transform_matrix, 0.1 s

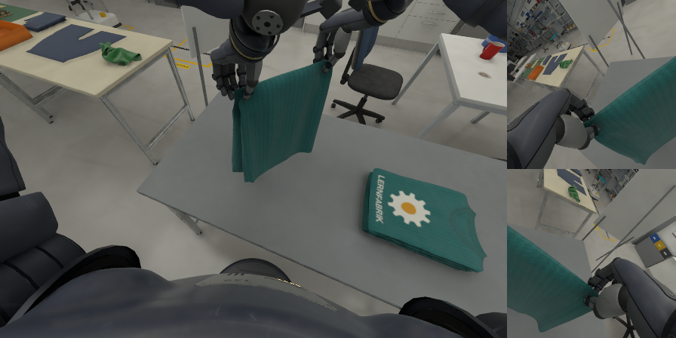R 602 -95 1231, 3 2 -100, 77 64 4, 3, tips 15 40 123, 21 59 126, 4 58 125, -13 54 122, -27 54 109. L 466 82 1231, 3 2 -100, -81 -58 -3, 3, tips 18 -42 122, 20 -62 126, 4 -60 125, -13 -55 122, -27 -57 110. Base. Head 8 57. Camera 119 10 1480, 53 8 -84, 15 -99 0
right matrix: -0.638 0.769 0.031 0.602 0.770 0.638 0.024 -0.095 -0.001 0.040 -0.999 1.231; gripper: 0.003; thumb: 0.015 0.040 0.123; index: 0.021 0.059 0.126; middle: 0.004 0.058 0.125; ring: -0.013 0.054 0.122; little: -0.027 0.054 0.109
left matrix: 0.584 -0.811 0.027 0.466 -0.812 -0.583 0.022 0.082 -0.002 -0.035 -0.999 1.231; gripper: 0.003; thumb: 0.018 -0.042 0.122; index: 0.020 -0.062 0.126; middle: 0.004 -0.060 0.125; ring: -0.013 -0.055 0.122; little: -0.027 -0.057 0.110
base: 0.000 0.000 0.000
head: 0.148 1.001

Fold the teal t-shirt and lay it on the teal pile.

right matrix: -0.576 0.816 0.042 0.597 0.817 0.576 0.023 -0.100 -0.005 0.047 -0.999 1.232; gripper: 0.000; thumb: 0.018 0.068 0.110; index: 0.020 0.040 0.118; middle: 0.005 0.050 0.121; ring: -0.013 0.052 0.121; little: -0.027 0.055 0.109
left matrix: 0.533 -0.845 0.036 0.472 -0.846 -0.532 0.030 0.086 -0.007 -0.046 -0.999 1.233; gripper: 0.000; thumb: 0.019 -0.067 0.110; index: 0.020 -0.043 0.119; middle: 0.005 -0.052 0.122; ring: -0.013 -0.055 0.121; little: -0.027 -0.056 0.110
